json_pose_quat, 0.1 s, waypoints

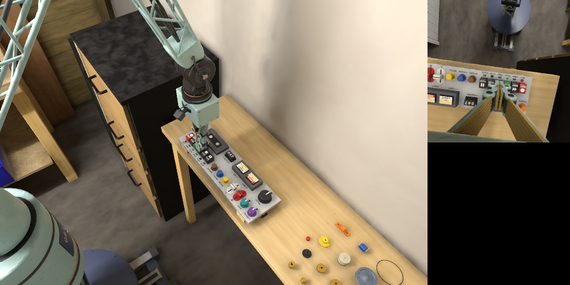R 663 -6 75, 0 0 -100, -3 100 0, 0. Base. Camera 331 -625 947, 33 54 -78, 84 -55 -2
{"arm": {"position": [0.663, -0.006, 0.075], "rotation": [0.000, 0.014, -1.000, 0.000], "gripper": 0.000}, "base": [0.000, 0.000, 0.000]}

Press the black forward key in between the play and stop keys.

{"arm": {"position": [0.663, -0.006, 0.090], "rotation": [0.000, 0.017, -1.000, -0.002]}}
